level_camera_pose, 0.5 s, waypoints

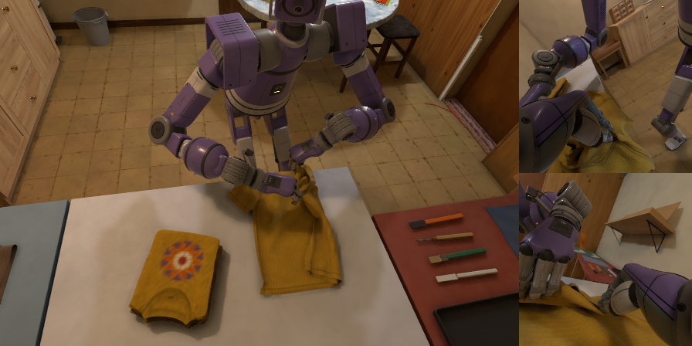R 157 818 559, 52 85 10, 83 -46 -32, 0, tips 13 45 124, 20 50 126, 4 52 126, -13 47 122. L 176 833 693, -1 100 7, 97 0 22, 0, tips 14 -40 125, 22 -50 126, 2 -48 125, -13 -48 122. Base. Camera 1695, 4 79 62, 100 -5 0
R539704390552585510583454468000t500500500i500500500m500500500r500500500 L544708423499600507597500522000t500500500i500500500m500500500r500500500 B500500500

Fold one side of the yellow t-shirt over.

R537709389550586510583455468000t506531484i499480491m501490495 L544711422499600507597500522000t505467484i497520490m502508495
